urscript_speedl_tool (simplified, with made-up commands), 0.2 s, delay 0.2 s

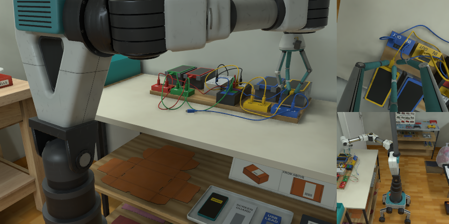R 444 319 1034, 8 99 -7, -77 11 63, 16, tips 0 -19 200, 17 9 199, -1 5 194. Base. Camera 403, 0 36 93, 100 0 0

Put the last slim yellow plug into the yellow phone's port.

speedl(in_tool([0.016, -0.004, -0.001, 0.00, 0.00, 0.00]), a=5)
rq_move(195)
set_thumb([0.000, 0.000, 0.000])
set_index([-0.005, 0.005, 0.005])
set_middle([-0.031, 0.009, 0.000])
set_base([0.000, 0.000, 0.00])
